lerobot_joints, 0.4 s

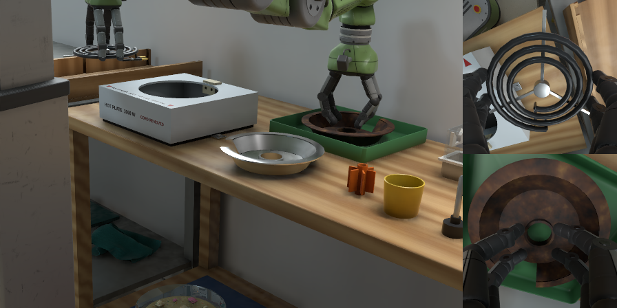R joints 0 30 35 31 140 117 42, 642 -194 43, 0 0 -100, -15 99 0, 34, tips 19 -26 147, 18 24 146, -18 23 147, -18 -26 147. L joints 17 -1 79 31 126 140 -18, 534 334 131, 0 0 -100, 61 79 0, 124, tips 18 70 147, 18 -70 146, -18 -72 147, -18 69 147. Torso joints 681. Base. Camera -589 -649 384, 82 48 -31, 51 -86 4
{"right_j1.pos": -0.3, "right_j2.pos": 29.6, "right_j3.pos": 35.2, "right_j4.pos": 30.9, "right_j5.pos": 140.5, "right_j6.pos": 117.4, "right_j7.pos": 42.5, "right_grip.pos": 27, "right_thumb_x.pos": 18.9, "right_thumb_y.pos": -25.7, "right_thumb_z.pos": 146.6, "right_index_x.pos": 18.4, "right_index_y.pos": 24.0, "right_index_z.pos": 146.3, "right_middle_x.pos": -18.4, "right_middle_y.pos": 22.9, "right_middle_z.pos": 146.6, "right_ring_x.pos": -18.4, "right_ring_y.pos": -25.7, "right_ring_z.pos": 146.7, "left_j1.pos": 16.8, "left_j2.pos": -0.8, "left_j3.pos": 78.9, "left_j4.pos": 30.7, "left_j5.pos": 126.3, "left_j6.pos": 139.6, "left_j7.pos": -17.9, "left_grip.pos": 99, "left_thumb_x.pos": 18.5, "left_thumb_y.pos": 70.2, "left_thumb_z.pos": 146.9, "left_index_x.pos": 18.4, "left_index_y.pos": -70.0, "left_index_z.pos": 146.4, "left_middle_x.pos": -18.4, "left_middle_y.pos": -71.5, "left_middle_z.pos": 146.7, "left_ring_x.pos": -18.4, "left_ring_y.pos": 69.2, "left_ring_z.pos": 146.8, "t1.pos": 680.9, "forward.pos": 0.0, "left.pos": 0.0, "turn_left.pos": 0.0}

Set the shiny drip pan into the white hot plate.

{"right_j1.pos": -1.3, "right_j2.pos": 14.0, "right_j3.pos": 56.8, "right_j4.pos": 32.1, "right_j5.pos": 133.7, "right_j6.pos": 129.2, "right_j7.pos": 4.7, "right_grip.pos": 30, "right_thumb_x.pos": 18.9, "right_thumb_y.pos": -27.1, "right_thumb_z.pos": 146.5, "right_index_x.pos": 18.4, "right_index_y.pos": 27.0, "right_index_z.pos": 146.3, "right_middle_x.pos": -18.4, "right_middle_y.pos": 27.0, "right_middle_z.pos": 146.6, "right_ring_x.pos": -18.4, "right_ring_y.pos": -26.7, "right_ring_z.pos": 146.7, "left_j1.pos": 16.8, "left_j2.pos": -0.9, "left_j3.pos": 79.1, "left_j4.pos": 30.7, "left_j5.pos": 126.2, "left_j6.pos": 139.7, "left_j7.pos": -17.9, "left_grip.pos": 87, "left_thumb_x.pos": 16.0, "left_thumb_y.pos": 37.1, "left_thumb_z.pos": 150.9, "left_index_x.pos": 21.4, "left_index_y.pos": -19.0, "left_index_z.pos": 148.4, "left_middle_x.pos": -15.4, "left_middle_y.pos": -18.5, "left_middle_z.pos": 148.7, "left_ring_x.pos": -15.4, "left_ring_y.pos": 16.3, "left_ring_z.pos": 147.8, "t1.pos": 680.9, "forward.pos": 0.1, "left.pos": 0.0, "turn_left.pos": 0.0}
